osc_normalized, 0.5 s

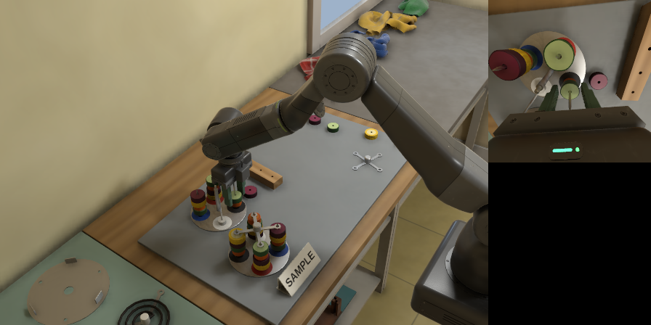R 669 116 53, 0 0 -100, 0 -100 0, 44. Base. Camera -3 862 983, 50 -59 -63, -79 -60 -6

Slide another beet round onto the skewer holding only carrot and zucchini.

[0.000, -0.004, 0.107, 0.000, 0.000, 0.000, 0.19, 0.000, 0.000, 0.000]
